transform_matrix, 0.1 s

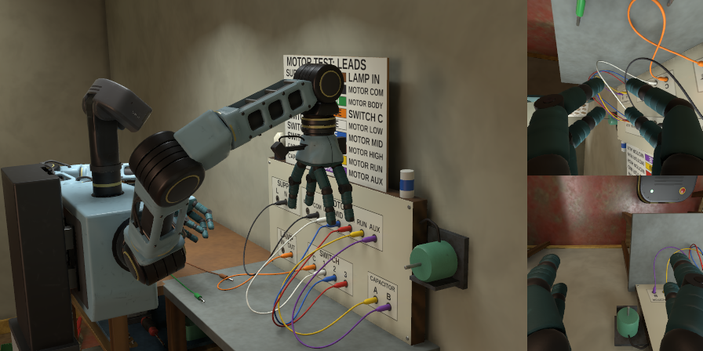R 320 -419 384, 0 0 -100, 0 100 0, 112, tips 19 -66 131, 19 66 131, -19 66 131, -19 -66 131. L 362 249 168, 31 -71 -64, 92 39 1, 22, tips 19 19 131, 19 -19 131, -19 -19 131, -19 19 131. Base. Camera -310 -1424 691, 45 87 -20, 89 -46 -3
right matrix: -1.000 0.000 -0.003 0.320 0.000 1.000 0.002 -0.419 0.003 0.002 -1.000 0.384; gripper: 0.112; thumb: 0.019 -0.066 0.131; index: 0.019 0.066 0.131; middle: -0.019 0.066 0.131; ring: -0.019 -0.066 0.131
left matrix: -0.243 0.920 0.306 0.362 0.590 0.391 -0.706 0.249 -0.770 0.009 -0.638 0.168; gripper: 0.022; thumb: 0.019 0.019 0.131; index: 0.019 -0.019 0.131; middle: -0.019 -0.019 0.131; ring: -0.019 0.019 0.131
base: 0.000 0.000 0.000

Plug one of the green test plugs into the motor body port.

left matrix: -0.136 0.977 0.162 0.323 0.625 0.212 -0.751 0.245 -0.769 -0.001 -0.639 0.119; index: 0.019 -0.020 0.131
